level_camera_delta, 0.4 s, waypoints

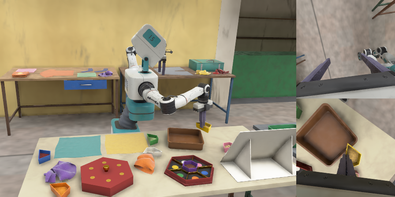R 379 683 1619, 8 100 5, 83 -9 55, 2. L 144 521 2494, 0 100 0, 21 0 -98, 128. Base. Camera 1606, 1 30 95, 100 -4 0

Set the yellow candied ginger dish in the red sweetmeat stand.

R407501370500542501499 L500500500 B500500500
